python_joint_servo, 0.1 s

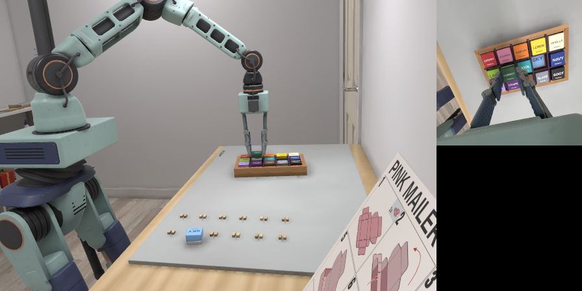R joints -53 54 -31 84 33 51 95, 507 319 86, 0 1 -100, 99 12 0, 33. Torso joints 422. Base. Camera 703 -858 401, -26 94 -24, 97 25 -8
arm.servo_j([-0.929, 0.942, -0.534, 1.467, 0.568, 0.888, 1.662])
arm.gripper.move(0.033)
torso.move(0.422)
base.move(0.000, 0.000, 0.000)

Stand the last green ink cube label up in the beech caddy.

arm.servo_j([-0.918, 0.953, -0.523, 1.472, 0.582, 0.868, 1.653])
arm.gripper.move(0.025)
